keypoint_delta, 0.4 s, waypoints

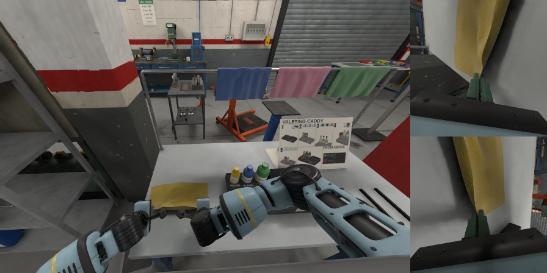R -9 628 290, -4 77 64, -6 -64 76, 3. L -239 624 278, -7 76 65, 4 65 -76, 3. Base. Camera 1454, 0 62 79, 100 0 0

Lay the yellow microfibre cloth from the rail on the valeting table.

R500500500501511487499489513 L500500500501511487499489513
